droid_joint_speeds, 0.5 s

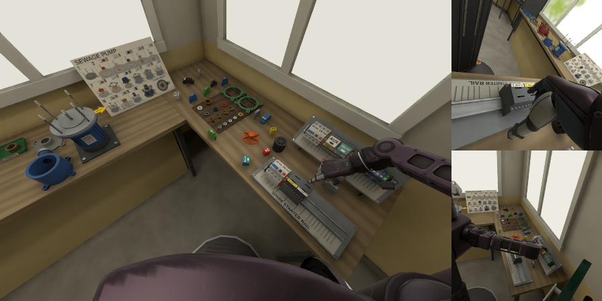R joints 73 75 -102 89 129 -60 -95, 378 -322 126, -5 1 -100, 0 100 1, 52, tips 13 -4 105, 13 83 106, 5 37 62, -8 34 55, -18 33 50. Torso joints 717. Base. Camera 121 3 666, 56 5 -83, 8 -100 0

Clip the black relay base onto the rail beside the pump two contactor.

[-0.07, 0.18, 0.03, 0.06, 0.06, 0.35, 0.46, 0.36, 0.000, 0.000, 0.000, 0.000, 0.000, 0.000, 0.000, 0.000, 0.000, 0.000, 0.000, 0.000, 0.000, 0.000, 0.000, 0.000, 0.000, 0.000, 0.000]
